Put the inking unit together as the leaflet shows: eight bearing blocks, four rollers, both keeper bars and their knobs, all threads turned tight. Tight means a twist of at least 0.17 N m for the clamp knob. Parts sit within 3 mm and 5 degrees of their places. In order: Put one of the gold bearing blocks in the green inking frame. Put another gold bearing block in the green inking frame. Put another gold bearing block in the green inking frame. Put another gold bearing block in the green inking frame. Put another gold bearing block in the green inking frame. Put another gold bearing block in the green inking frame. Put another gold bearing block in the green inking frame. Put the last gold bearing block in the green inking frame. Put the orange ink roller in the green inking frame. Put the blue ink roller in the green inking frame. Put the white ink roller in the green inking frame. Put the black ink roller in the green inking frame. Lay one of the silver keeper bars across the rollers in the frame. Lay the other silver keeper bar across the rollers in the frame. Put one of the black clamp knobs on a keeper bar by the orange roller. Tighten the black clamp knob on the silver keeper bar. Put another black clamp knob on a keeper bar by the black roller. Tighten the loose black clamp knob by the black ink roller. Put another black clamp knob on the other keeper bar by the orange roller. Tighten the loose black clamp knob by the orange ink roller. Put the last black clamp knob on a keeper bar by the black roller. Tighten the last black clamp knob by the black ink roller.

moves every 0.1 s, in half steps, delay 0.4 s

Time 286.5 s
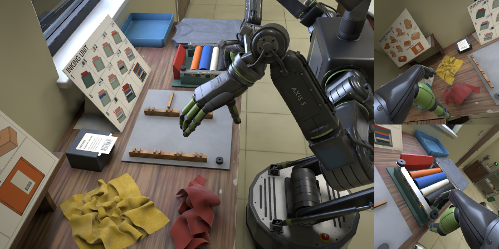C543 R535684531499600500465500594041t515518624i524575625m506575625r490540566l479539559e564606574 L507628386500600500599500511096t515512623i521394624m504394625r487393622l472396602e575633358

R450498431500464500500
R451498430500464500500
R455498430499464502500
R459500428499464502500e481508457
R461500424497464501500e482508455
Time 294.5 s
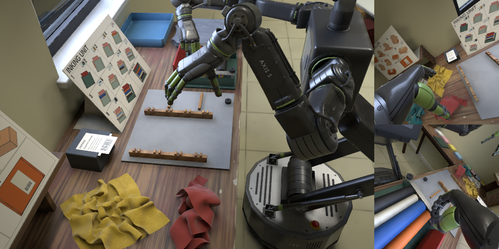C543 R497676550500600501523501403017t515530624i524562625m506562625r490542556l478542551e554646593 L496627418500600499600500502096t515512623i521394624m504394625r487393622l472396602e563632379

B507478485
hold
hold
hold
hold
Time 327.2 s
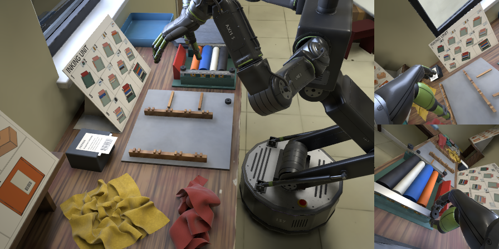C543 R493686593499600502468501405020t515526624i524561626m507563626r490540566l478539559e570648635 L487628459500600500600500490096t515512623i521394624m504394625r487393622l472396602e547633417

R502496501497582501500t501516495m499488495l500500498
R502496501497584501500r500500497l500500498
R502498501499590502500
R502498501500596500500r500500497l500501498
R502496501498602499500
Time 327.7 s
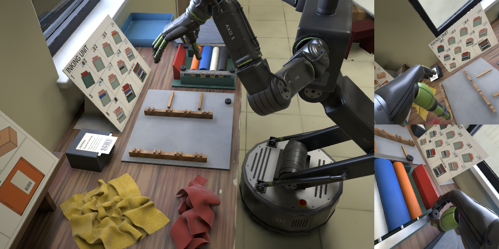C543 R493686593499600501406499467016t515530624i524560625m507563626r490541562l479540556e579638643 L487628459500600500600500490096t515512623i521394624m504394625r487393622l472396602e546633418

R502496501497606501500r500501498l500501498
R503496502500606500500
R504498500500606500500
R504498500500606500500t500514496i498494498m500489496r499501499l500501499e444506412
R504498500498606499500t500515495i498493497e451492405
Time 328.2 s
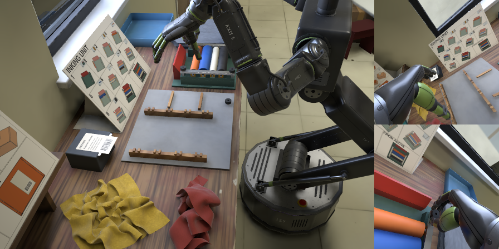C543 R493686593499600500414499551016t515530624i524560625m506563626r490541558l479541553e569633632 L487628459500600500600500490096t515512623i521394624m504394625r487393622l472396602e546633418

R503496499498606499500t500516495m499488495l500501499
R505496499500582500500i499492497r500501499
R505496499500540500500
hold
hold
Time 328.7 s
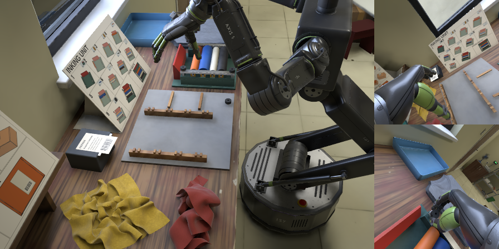C543 R493686593499600500485500599016t515530624i524560625m507563626r490542557l478542552e559633614 L487627459500600500600500490096t515512623i521394624m504394625r487393622l472396602e547632417

hold
R504496498498494499500t500508498i499496499m500494498e502488497
R504496498498486499500t499500500i499500500m500499500e505480503
R504496498500454500500t500498500i500502500m500502500e515470530
R503498499500422500500t499496500i500504500m500504500
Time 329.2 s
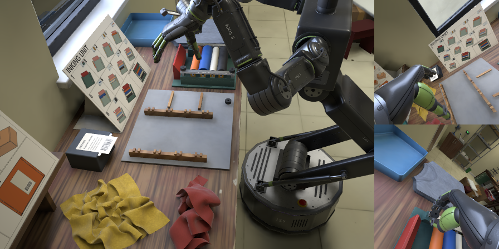C543 R493686593499600501523499597016t515530624i524560625m506562626r490543556l478542551e555635605 L487628459500600500600500490096t515512623i521394624m504394625r487393622l472396602e547632417

R503498499498402499500t499493500i500507500m500508499r500499502l500499501
R503498499498396499500t500496500i500508500m500508499r500497503l501498505
R502498501500396500500t500498500i499505500m500504499r500498506l500499503
R502498501500396500500m500500499r500499504l501498505
R504498500498396499500l500499504e554508575
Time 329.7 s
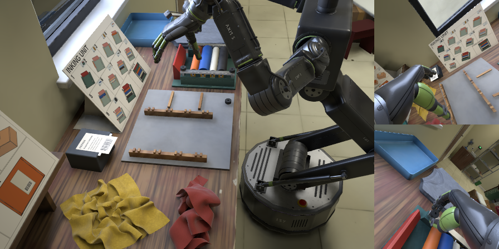C543 R493686593499600501482499598023t515527624i524564625m506566627r490543556l478542551e560629616 L487628459500600500600500490096t515512623i521394624m504394625r487393622l472396602e547632417

R504498500498396499500i500499500r500500502
R503498502500400500500r500500502l501499502
R503498502499406502500r500500502l501500502
R501498503497412501500r500500502
R501496503497418501500r500500502e512526516
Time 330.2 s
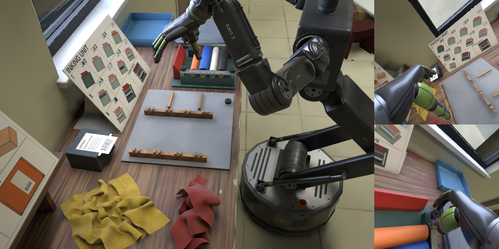C543 R493686592500600501409500541032t515524624i523571626m506571625r490540562l478539557e574630636 L487628459500600500600500490096t515512623i521394624m504394625r487393622l472396602e547633417

R501498503500420500500r500500502
R501498503500418500500
R502498501500416500500e474558485
R503498502500412500500
R502500504500406500500
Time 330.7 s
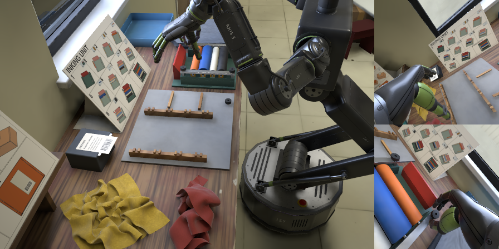C543 R493686593499600501408500460031t515524624i524570625m506571625r490540565l479539560e579638643 L487628459500600500600500490096t515512623i521394624m504394625r487393622l472396602e547633417

R501500503500404500500
R502498501500408500500
R503498499502418501500
R504498500502450501500
R503496502
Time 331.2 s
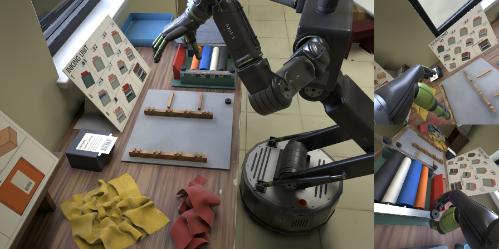C543 R493686593499600501466500406031t515524624i524570625m506571625r490540566l479539560e568648633 L487628459500600500600500490096t515512623i521394624m504394625r487393622l472396602e547633417

hold
R502498504
Rt500505500i500495500m501496500
R502500501500502500500
R502498501500504500500i500494500m500496500
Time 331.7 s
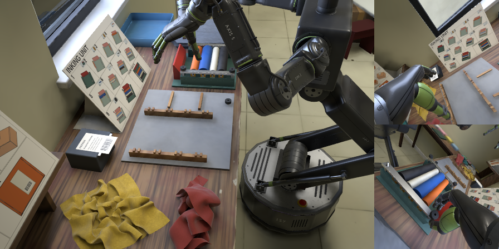C543 R493686592499600500513500401031t515524624i524570625m506571625r490540566l479539560e560647621 L487628459500600500600500490096t515512623i521394624m504394625r487393622l472396602e547633417

R503498502500508500500t500504500i500494500m500495500
R504498500500516500500t500499500i500494500
R502498501500542500500i500494500m500496500e530502548
R502498501500568500500i500500499m500495500
R503498502499588502500
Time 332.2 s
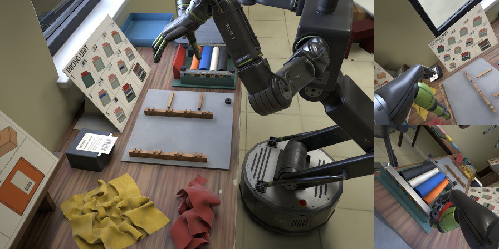C543 R493686593499600501511501401023t515528624i524565626m507567625r490540566l479539560e560647622 L487628459500600500600500490096t515512623i521394624m504394625r487393622l472396602e547633417

R502500504499596502500t500504499i499496499m500499499e561488570
R502498504499594502500t501511498i499492499m500496498r500500498l500500498
R503498502499590502500t502517495i498489497m499493496r500500497
R502498501499586502500t502517495i498489496m499491496l501500497
R501498503499584502500i498489496m499490496r500500497
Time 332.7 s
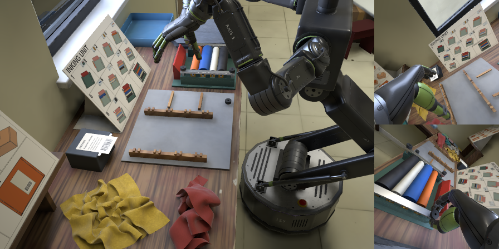C543 R493686593500600501457501410021t515526624i524562625m507562626r490540566l479539560e573647639 L487628459500600500600500490096t515512623i521394624m504394625r487393622l472396602e547633417

R502498504499582502500r500500497l501501497
R502498504499586502500i498490497
R503498502500590500500r500500497l500500498
R503498502500596500500l500500498
R503498502500602500500t502515496i498489496r500501497l500500498
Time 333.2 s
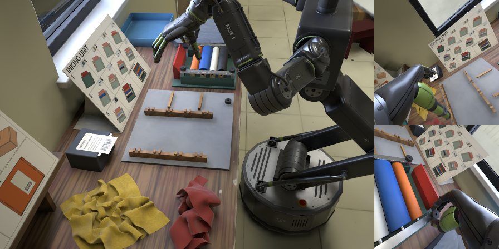C543 R493686592500600501405500468016t514530624i524559625m506563625r490540562l479539557e579638644 L487628459500600500600500490096t515512623i521394624m504394625r487393622l472396602e547633417

R503498502502606501500e445482431
R503498502501606498500l500501498
R503498502501606498500
R504498500501608498500r499501499e448506410
R505498499501608498500e455496402
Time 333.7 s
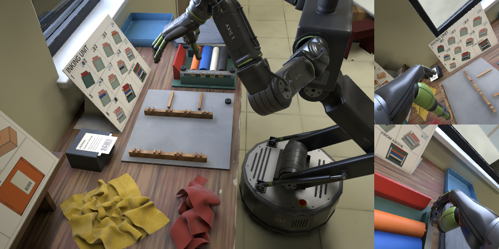C543 R493686593499600499415499552016t515530624i525559626m506563625r490540558l479540553e569633632 L487628459500600500600500490096t515512623i521394624m504394625r487393622l472396602e547632417

R504498500500606500500e460498401
R505496499500578500500r500501499l500501499
R506496497499536497500
hold
R505498499498500499500
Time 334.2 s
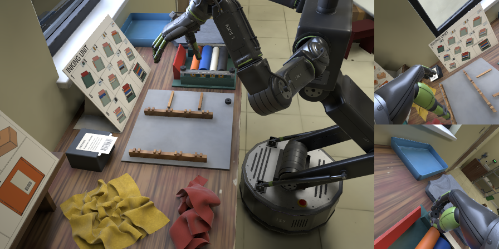C543 R493686593499600500487500599016t515529624i525559625m506563625r490542557l478541552e558633614 L487628459500600500600500490096t515512623i521394624m504394625r487393622l472396602e547633417

Rt502515496m500492497r500501500
R505498496500496500500t501507498i499495498m500496498
R504498498500492500500t500499500i500501500m500501500r500499500
R504498498498468499500t500497500i500502500m500502500r500499500e510480519
R504498498499434497500t500496500i500504500m500504500
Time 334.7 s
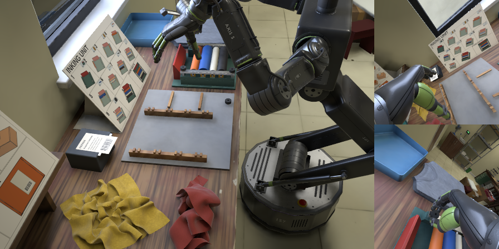C543 R493686593499600500523500597016t515529624i525559625m506562625r490542556l478542551e555634605 L487628459500600500600500490096t515512623i521394624m504394625r487393622l472396602e547633417

R504498498501414498500t500493500i500510499m500506499r500499502l500499502e531468562
R504498500500412500500t500496500i500510499m500506500r500499503l500499503
R503498502500412500500t500498500i499507499m500503500r500499508l501498506
R502496501500412500500i499502500l500499504
R502496501500412500500t500501500i499499500
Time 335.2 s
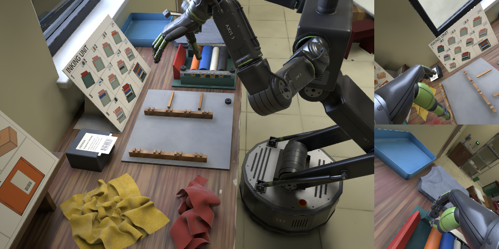C543 R493686592499600501489499599023t515526624i525564626m506566625r490542556l478542551e559629613 L487628459500600500600500490096t515512623i521394624m504394625r487393622l472396602e547632417

R503498502500414500500r500500502l500500502
R503498502500414500500r500500502
R503498502498414499500e543518553
R502498501497436501500l500500501
R502498501499470502500
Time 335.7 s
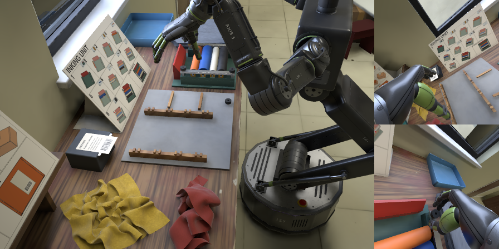C543 R493686592499600501425499566032t515523624i524571625m506570625r490541564l478540556e568628629 L487628459500600500600500490096t515512623i521394624m504394625r487393622l472396602e547632417

R502498501
hold
Rl501499501
hold
hold
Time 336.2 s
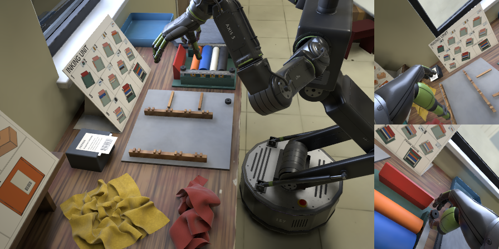C543 R493686593499600501400499510031t515524624i524570625m506570625r490541566l478540558e577632640 L487628459500600500600500490096t515512623i521394624m504394625r487393622l472396602e547633417

R503500502
hold
hold
Rm500499500
R502496501500502500500t500504500i500497500m500495500
R502496501500504500500
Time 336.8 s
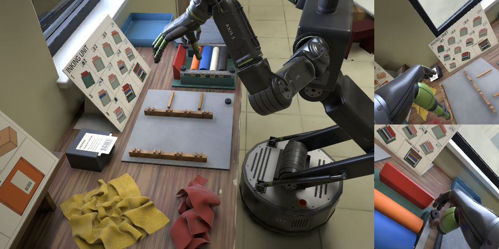C543 R493686593499600501401499510031t515524624i524570625m506570625r490541566l479539559e577632640 L487628459500600500600500490096t515512623i521394624m504394625r487393622l472396602e547633417

R502496501500506500500t500504500i500497500m500495500
R502498501500514500500t500503500i500497500m500495500
R502498501500538500500t500503500i500497500m500495500
R502498501500566500500i500496501m500499500e467482460
R503498499499588502500t500499500m500500499
R502498501499602502500i500496500e445486424
R502498501500608500500i500493499
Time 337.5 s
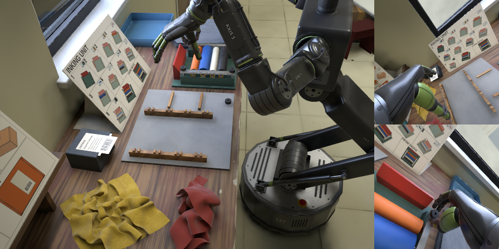C543 R493686593499600501401499516023t515528624i524567625m506565625r490541566l479539559e576631639 L487628459500600500600500490096t515512623i521394624m504394625r487393622l472396602e547633417

R502496501500608500500t501506499i499496499m500496499
R502498501500608500500t501513497i498494498m500493498r500500497l500500498
R504498500500600500500t502518495i498493497m499491497l501500497e458520413
R506498501500564500500m499491497r500500497
Ri499492497r500500497l501501497
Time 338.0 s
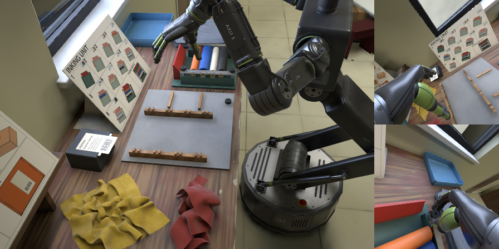C543 R493686593499600500452499588020t515527624i525561626m506565625r490541566l479539559e562629619 L487628459500600500600500490096t515512623i521394624m504394625r487393622l472396602e547633417

Rt500514496r500500497
Rl500500498
R504498500t499511497i498495499m500494498l500500499
R504498500501494498500t500504499i499498499m500498499r500500501l500500501
R504498500500486500500t500499500i500501500m500501500
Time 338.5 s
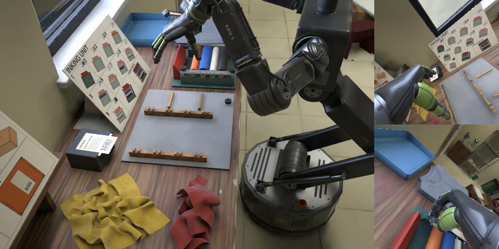C543 R493686593499600500509500600016t516531624i524561625m506563625r490540562l479539556e556632608 L487628459500600500600500490096t515512623i521394624m504394625r487393622l472396602e547633417

R504498500500454500500t500497500i500503500m500503500
R504498500500422500500t500495500i500505500m500505500
R503498502500404500500t499493500i500508500m500506500r500500502l500500502e540478574
R502498501500398500500t499496500i500506500m500504500l500499502
R502498501500396500500t499498500l500499502
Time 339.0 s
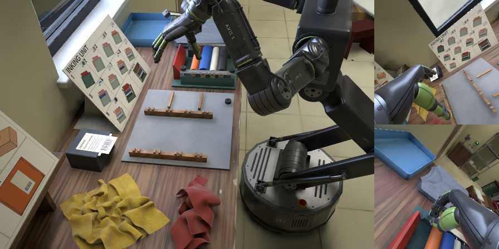C543 R493686593499600501501499600019t517529624i524562625m506565625r490540562l479540555e558631611 L487628459500600500600500490096t515512623i521394624m504394625r487393622l472396602e547633417

R503496499500402500500r500500502l500500502e552502574
R504496500500438500500i499500500l500500502
Rr500500502
hold
R500498500499500502500
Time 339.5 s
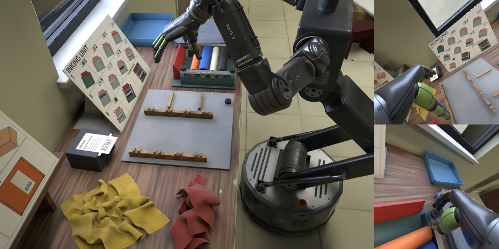C543 R493686593500600501423499563032t516523624i524570625m506570625r490540564l479539558e570629631 L487628459500600500600500490096t515512623i521394624m504394625r487393622l472396602e547633417

hold
hold
Rt499504500i500495500m500495500
R503498502500502500500
R502498501500504500500t500504500i500495500m500495500
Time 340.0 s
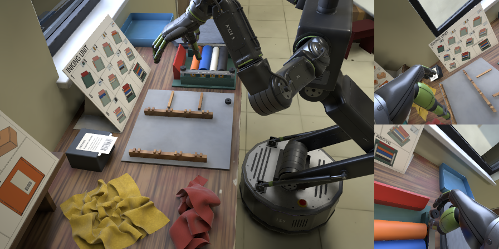C543 R493686592499600501412499548032t516523624i523570625m506570625r490540566l479539559e571629633 L487628459500600500600500490096t515512623i521394624m504394625r487393622l472396602e547633417

R503498499t500504500i500495500m500495500
R503498499500502500500i500495500m500495500
R503498502500504500500t500504500i500495500m501497500
R503498502500504500500t500506499i500497499m500496498
R503498502500508500500t502521493i498490496m500489495r500500498l500500498
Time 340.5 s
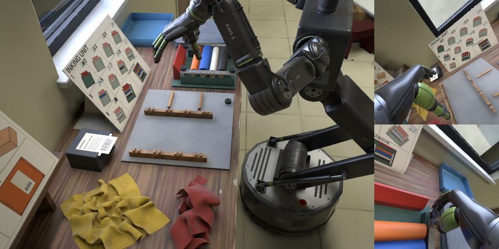C543 R493686593499600501413499550023t515527624i523565625m506565625r490540566l479539559e571629633 L487628459500600500600500490096t515512623i521394624m504394625r487393622l472396602e547633417

R502498501500520500500t504534485i497483493m499482491r500500497l501500497
R502498501500534500500t503528489i498486495m499486493
R502498501500542500500t503528489i498486495m499485493r500500497l501501497
R502498501500542500500r500500497
R502498501499542502500l500500498e479494465
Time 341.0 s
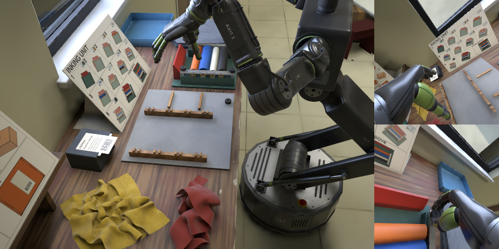C543 R493686593499600501416499555017t515530624i524562625m506563625r491540565l478539558e570629631 L487628459500600500600500490096t515512623i521394624m504394625r487393622l472396602e547633417

R502498501499542502500r499500497l500500498
R502498501500542500500
R502498501500542500500r500501497l500501498
R502498501500542500500
R502498501500542500500
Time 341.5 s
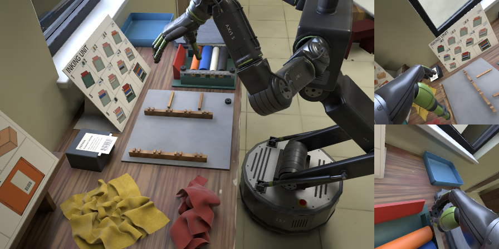C543 R493686593499600500442499582015t515531624i524561625m506562625r491540561l479540555e564628623 L487628459500600500600500490096t515512623i521394624m504394625r487393622l472396602e547633417

R503498502500542500500r499501499l500501499
R503498502500540500500
R502498501500540500500
R503498502500540500500t504528489r500501499l500501499e484508463
R503498502500526500500
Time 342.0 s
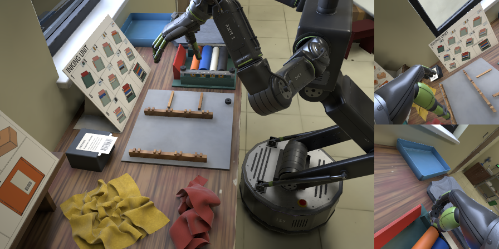C543 R493686593499600500478499598015t515531624i524561625m506562625r491541557l479541552e559630614 L487628459500600500600500490096t515512623i521394624m504394625r487393622l472396602e547633417

hold
Rt505530487i497485494m499484493r500501499
Rt505533484i497483493m499483492
Rt504527489i498486495m500486494
R503498502500496500500t501509498i499495499m501495499
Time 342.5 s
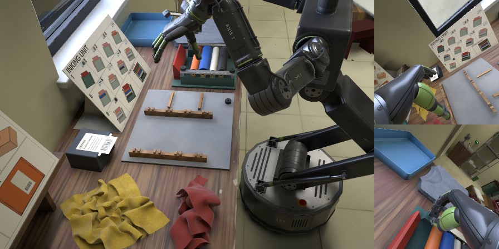C543 R493686593499600501509499600015t515531624i524561625m506562625r490542556l478542551e556632608 L487628459500600500600500490096t515512623i521394624m504394625r487393622l472396602e547632417

R503498502499486502500t499498500i500501500m501501500r500499500
R502498501499456502500t499497500i499503500m500503500
R502498501500424500500t499495500i500505500m499505500e529480558
R503498499500406500500t499494500i500508500m500508500r500498503l500498503
R504496500500400500500i500506500r500499506l501497505
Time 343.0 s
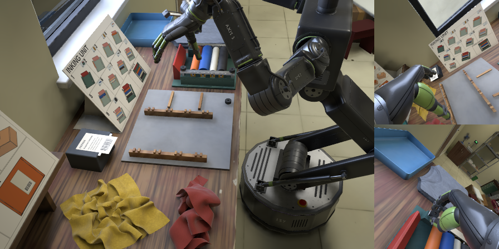C543 R493686593499600501506499600017t516530624i524562625m507563626r490543556l478542551e557632609 L487628459500600500600500490096t515512623i521394624m504394625r487393622l472396602e547632417

R504496500500398500500m500503500r500499505l500499503e552494578
R502498501500396500500t500499500l501499506
R502498501500396500500m500499500r500500502e554514571
R503498502500404500500t500501500r500500502
R503496502499440502500r500500502
